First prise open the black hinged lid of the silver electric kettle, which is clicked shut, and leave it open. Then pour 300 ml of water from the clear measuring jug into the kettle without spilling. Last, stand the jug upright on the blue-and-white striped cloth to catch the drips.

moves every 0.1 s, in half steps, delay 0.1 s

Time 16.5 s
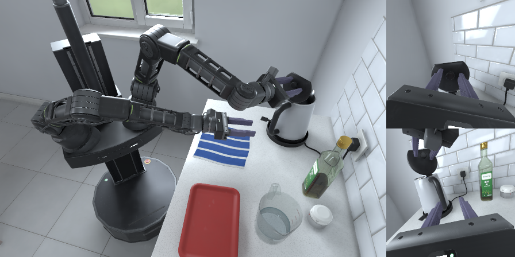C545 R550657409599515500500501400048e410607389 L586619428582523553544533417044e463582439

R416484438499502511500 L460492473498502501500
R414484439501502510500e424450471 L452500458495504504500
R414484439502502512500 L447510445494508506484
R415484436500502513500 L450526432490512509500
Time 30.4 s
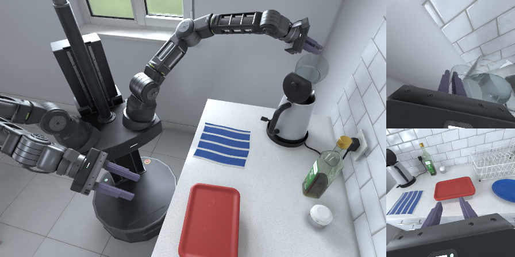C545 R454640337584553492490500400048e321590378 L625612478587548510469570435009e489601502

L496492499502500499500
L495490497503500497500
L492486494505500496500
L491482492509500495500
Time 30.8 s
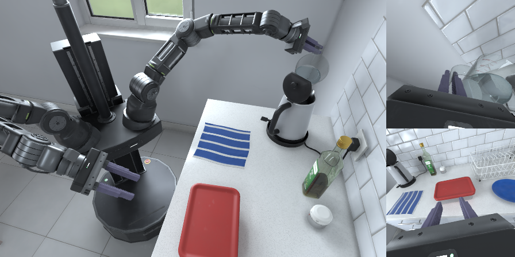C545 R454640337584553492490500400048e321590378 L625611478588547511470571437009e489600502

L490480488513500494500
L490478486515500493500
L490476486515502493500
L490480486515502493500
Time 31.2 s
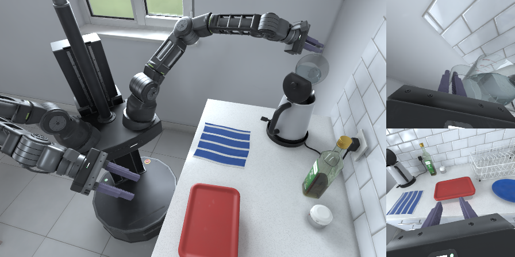C545 R454640337584553492490500400048e321590378 L623608475590541516473579445009e487597500

L490484488513500494500
L491484490509500495500
L491484492507500496500
L492486496507500496500
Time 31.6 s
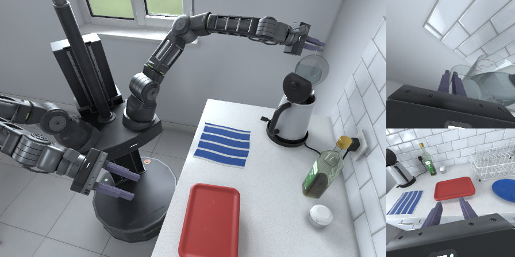C545 R454640337584553492490500400048e321590379 L622605473592536519477585453009e485595498

L492488494506500498500
L492486494506500498500
L493484492505500496500
L493486492507500496500
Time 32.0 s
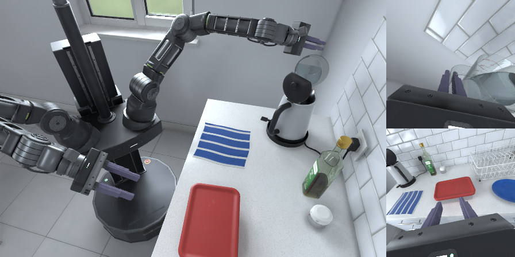C545 R454640337584553492490500400048e321590379 L622603471592533521478588458009e485593497

L492486494507500496500
L492486494505500496500
L492488494505500496500
L493488492507500496500
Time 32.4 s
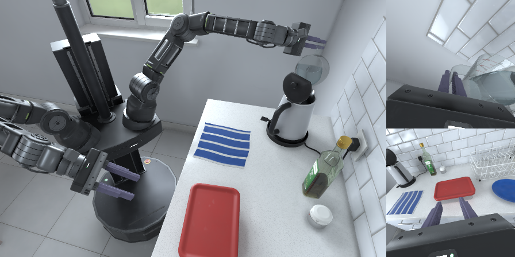C545 R454640337584553492490500400048e321590379 L621601470593529523481591463009e484592495

L493488492508500498500
L491488492506500498500
L492486494505500496500
L492486494507500496500
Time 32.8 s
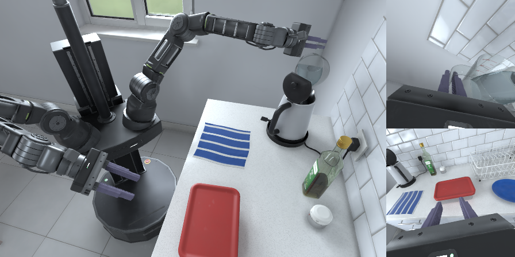C545 R454640337584553492490500400048e321590378 L620600468594526524483593468009e484591494

L492488494507500496500
L493490492505500496500
L493490492506500498500
L491488492508500498500
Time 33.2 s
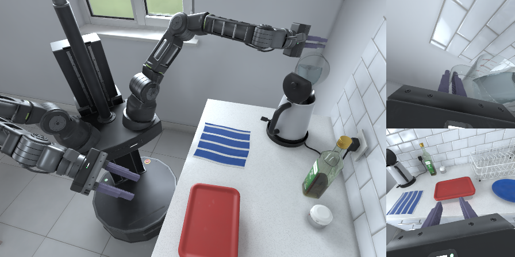C545 R454640337584553492490500400048e321590379 L619598466594522526486595472009e483591493

L491488492507500496500
L492490494507500496500
L494490494505500496500
L494490494503500497500
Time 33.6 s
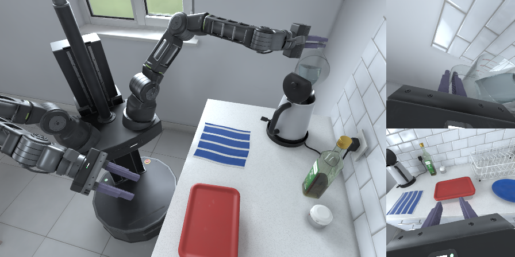C545 R454640337584553492490500400048e321590379 L618596464595518527488597478009e483590492

L494492495504500499500
L495494497504500499500
hold
hold
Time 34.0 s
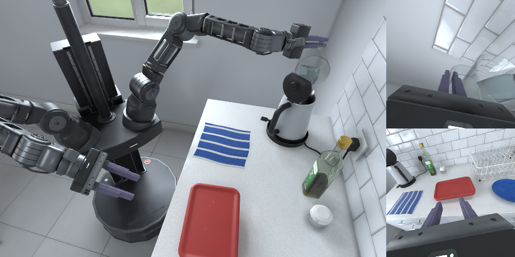C545 R454640337584553492490500400048e321590379 L618595463595516527489598481009e483590491

hold
hold
L497498505498500501500
L499502509494500502500
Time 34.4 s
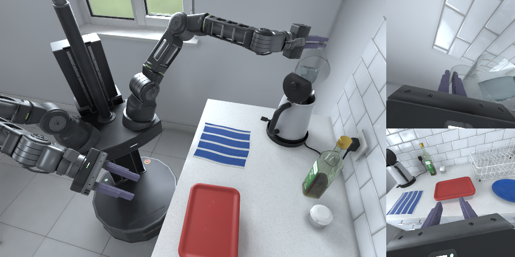C545 R454640337584553492490500400048e321590379 L618595463595516527489598481009e483590491

L502508514489500504500
L504512520485500507500
L506518525481500508500
L508520527480500508500
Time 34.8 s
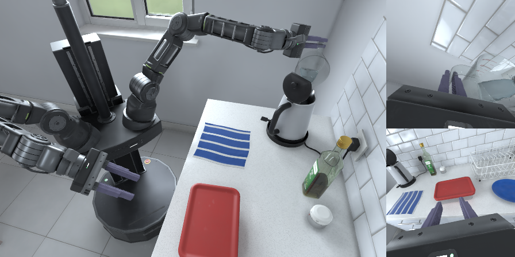C545 R454640337584553492490500400048e321590378 L619598466594521526486595473009e483591493

L507518523481500508500
L503514518485500507500e502504508
L499506511492500502500
L497500505496500501500
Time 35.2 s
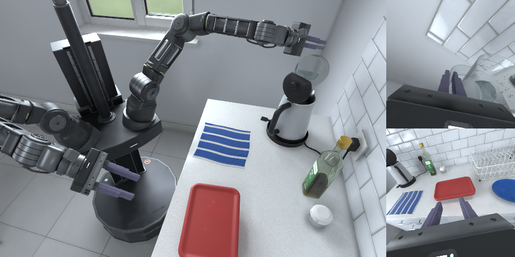C545 R454640337584553492490500400048e321590378 L621602470593530522480590460009e484593496

hold
hold
hold
hold
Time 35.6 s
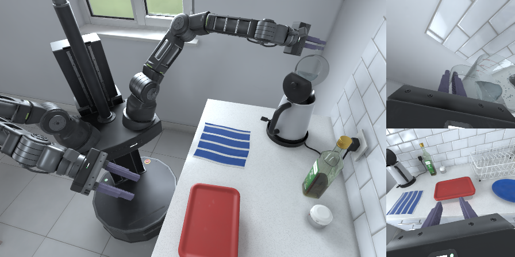C545 R454640337584553492490500400048e321589378 L621603471592531522479589459009e484593496

hold
hold
hold
hold
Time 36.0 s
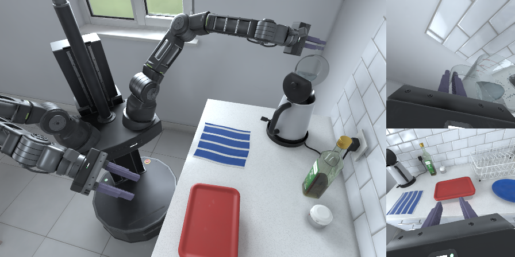C545 R454640337584553492490500400048e321589378 L621603471592531522479589459009e484593496

hold
hold
hold
hold
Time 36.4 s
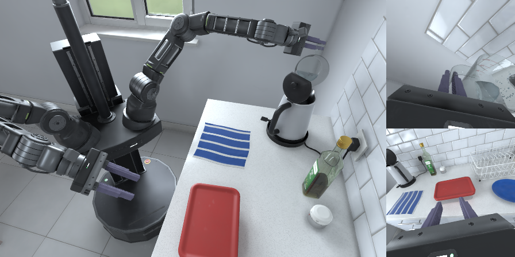C545 R454640337584553492490500400048e321589378 L621603471592531522479589459009e484593496

hold
hold
hold
hold
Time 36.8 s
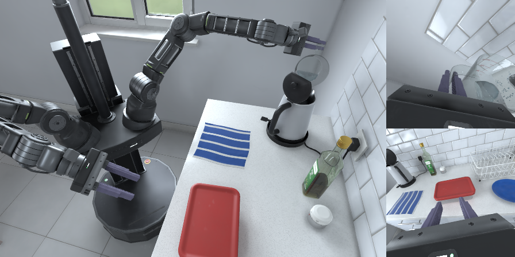C545 R454640337584553492490500400048e321589378 L621603471592531522479589459009e484593496

hold
hold
hold
hold
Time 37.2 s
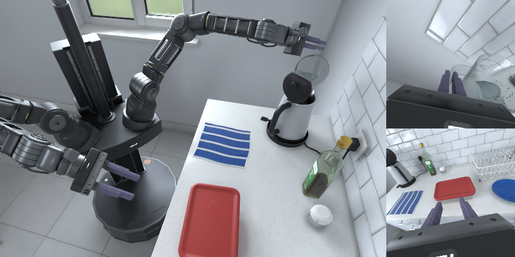C545 R454640337584553492490500400048e321589378 L621603471592531522479589459009e484593496

hold
hold
hold
hold
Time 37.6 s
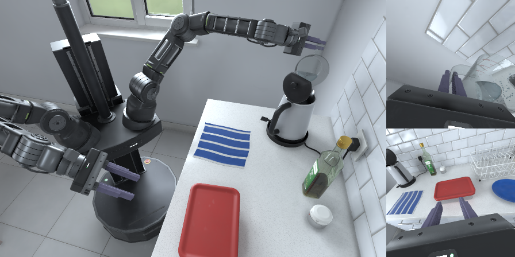C545 R454640337584553492490500400048e321589378 L621603471592531522479589459009e484593496

hold
hold
hold
hold
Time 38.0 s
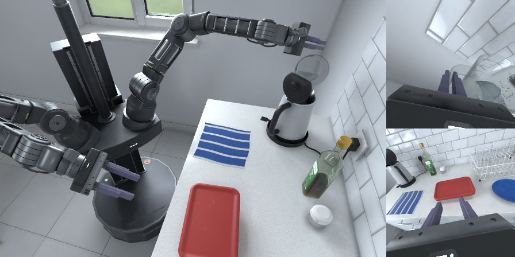C545 R454640337584553492490500400048e321589378 L621603471592531522479589459009e484593496

hold
hold
hold
hold
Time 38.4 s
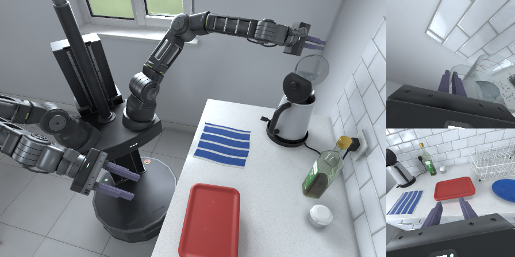C545 R454640337584553492490500400048e321589378 L621603471592531522479589459009e484593496

hold
hold
hold
hold
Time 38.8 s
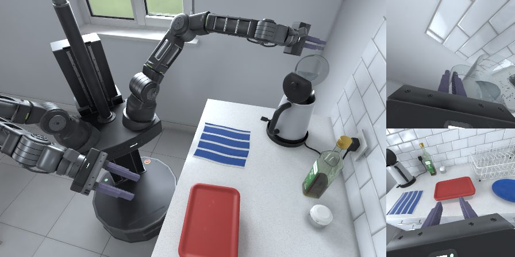C545 R454640337584553492490500400048e321589378 L621603471592531522479589459009e484593496

hold
hold
hold
hold
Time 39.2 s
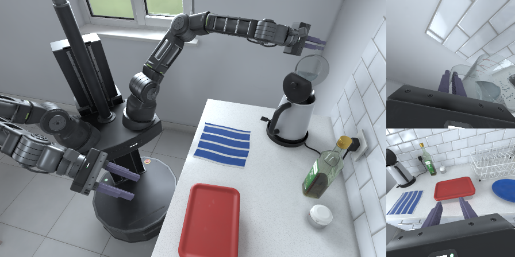C545 R454640337584553492490500400048e321589378 L621603471592531522479589459009e484593496

hold
hold
hold
hold
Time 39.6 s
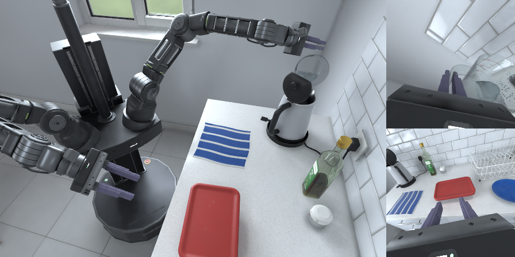C545 R454640337584553492490500400048e321589378 L621603471592531522479589459009e484593496

hold
hold
hold
hold
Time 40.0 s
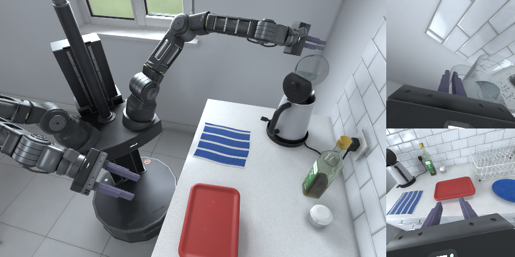C545 R454640337584553492490500400048e321589378 L621603471592531522479589459009e484593496

hold
hold
hold
hold
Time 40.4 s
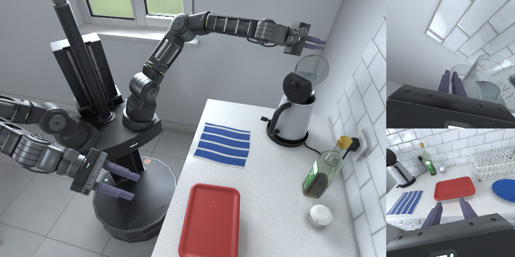C545 R454640337584553492490500400048e321589378 L621603471592531522479589459009e484593496

hold
hold
hold
hold
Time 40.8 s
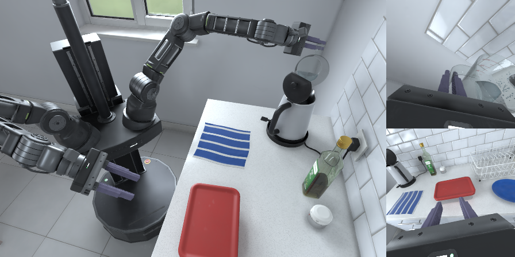C545 R454640337584553492490500400048e321589378 L621603471592531522479589459009e484593496

hold
hold
hold
hold
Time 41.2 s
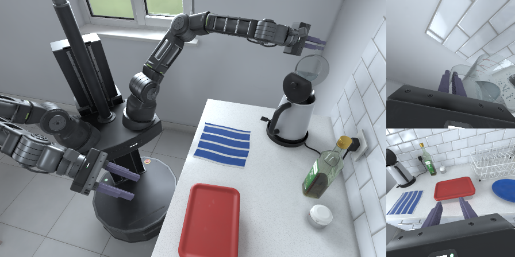C545 R454640337584553492490500400048e321589378 L621603471592531522479589459009e484593496

hold
hold
hold
hold
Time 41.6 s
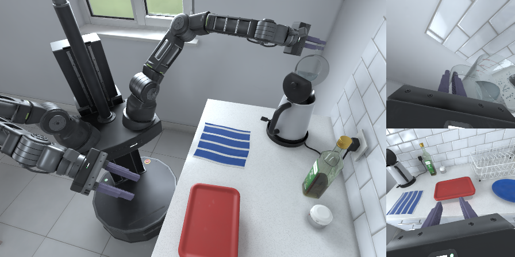C545 R454640337584553492490500400048e321589378 L621603471592531522479589459009e484593496

hold
hold
L496498501
L497500503496500501500
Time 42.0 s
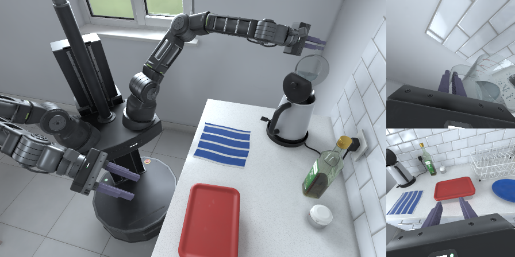C545 R454640337584553492490500400048e321589378 L621603471592531522479589459009e484593496

L498502507492500502500
L502506512489500504500
L503510516485500507500
L502514520480500508500
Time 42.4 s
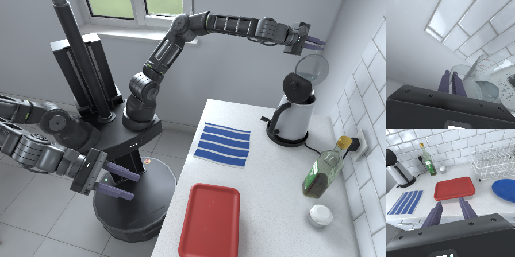C545 R454640337584553492490500400048e321589378 L622604472592534520478586454009e485594497

L498516526476502510500
L487516533474504512500
L474514537476506516500
L455512537478510515500
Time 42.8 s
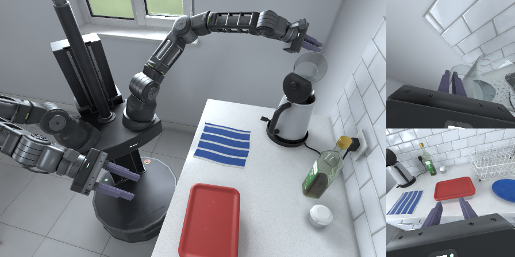C545 R454640337584553492490500400048e321589378 L622609478589545512470575441009e485597502

L439512533478514515500
L424516525480516517500
L414524514482518516500
L411532498482518516500
